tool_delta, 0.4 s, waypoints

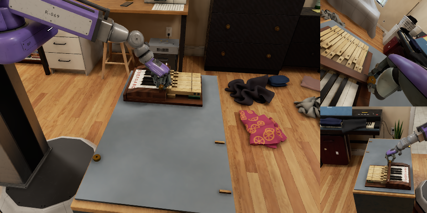R 8 563 887, 1 100 0, 94 -1 -33, 15, tips 12 32 121, 24 60 122, 7 63 122, -8 28 64, -17 31 56. Base. Camera 663, 0 61 79, 100 0 0

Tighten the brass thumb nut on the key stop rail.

R500500500500500501505t499497500i500504500m500503500r500500500l501500501 B500500500
